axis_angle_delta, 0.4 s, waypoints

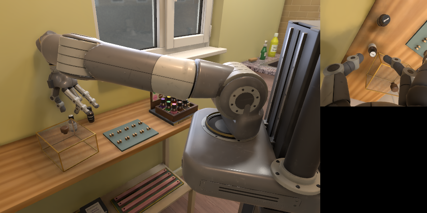R 722 -183 116, -6 1 -100, -100 8 6, 52, tips 0 -39 176, 30 124 157, 0 37 178, -30 125 157. Base. Camera 117 515 543, 23 -86 -45, -97 -25 -1

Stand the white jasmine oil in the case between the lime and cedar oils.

position: 0.1 0.0 -0.7; rotation: -0.51 -0.86 0.10 0.4; gripper: 5.3; thumb: 0.0 0.0 0.0; index: 0.0 0.0 0.1; middle: 0.0 0.0 0.0; ring: 0.0 0.0 0.0
base: 0.0 0.0 0.0
